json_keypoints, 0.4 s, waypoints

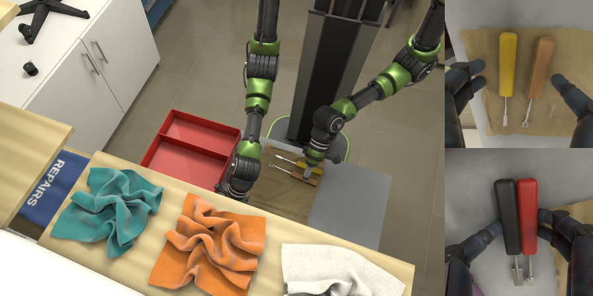R 617 -146 24, 0 0 -100, -99 17 0, 38, tips 0 -27 144, 12 28 146, -12 27 146. L 380 50 52, 0 0 -100, 100 -8 0, 79, tips 0 49 146, 12 -47 147, -12 -48 147. Base. Camera 951 33 1183, -42 -24 -88, -38 92 -8
{"right": {"points": [616.3, -145.2, 143.6, 645.2, -150.5, 23.7, 588.3, -140.8, 23.5], "thumb": [0.0, -27.2, 144.4], "index": [11.5, 27.8, 146.3], "middle": [-11.5, 27.5, 146.2]}, "left": {"points": [379.3, 50.8, 171.5, 429.0, 46.5, 51.7, 330.1, 54.2, 51.4], "thumb": [0.0, 48.6, 145.6], "index": [11.5, -47.5, 146.5], "middle": [-11.5, -47.9, 146.9]}, "base": [0.0, 0.0, 0.000]}

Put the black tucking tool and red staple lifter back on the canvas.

{"right": {"points": [616.6, -146.1, 144.0, 638.1, -149.4, 24.0, 595.3, -141.8, 24.0], "thumb": [0.0, -3.1, 136.3], "index": [11.5, 6.9, 140.4], "middle": [-11.5, 6.6, 140.1]}, "left": {"points": [385.1, 46.5, 171.3, 435.1, 42.2, 51.5, 335.8, 49.9, 51.2], "thumb": [0.0, 48.9, 145.6], "index": [11.5, -47.9, 146.5], "middle": [-11.5, -48.3, 146.9]}, "base": [-0.3, 0.0, 0.000]}
